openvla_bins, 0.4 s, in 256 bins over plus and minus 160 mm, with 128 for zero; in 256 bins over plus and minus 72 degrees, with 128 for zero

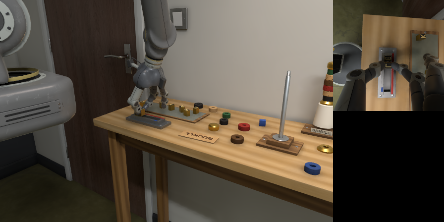R -89 -13 961, -25 79 56, 62 -32 72, 14, tips 0 -20 175, 30 100 175, 0 17 178, -30 94 176. Camera 348, -2 -95 -32

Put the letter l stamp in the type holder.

127 133 131 128 128 128 0 128 128 128 128 128 128 128 128 128 128 128 128
